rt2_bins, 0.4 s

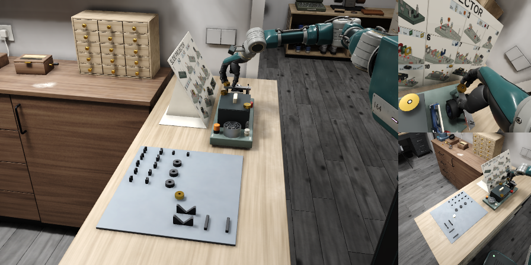R 366 -637 128, 2 0 -100, 52 -85 1, 37, tips 15 23 124, 25 76 126, 7 75 126, -10 40 66, -21 39 59. Base. Camera 674 780 695, -11 -86 -49, -99 12 2

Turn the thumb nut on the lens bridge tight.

0 146 113 129 128 128 128 170 128 128 128 128 128 128 128 128 128 128 128 128 128 128 128 128 128 127
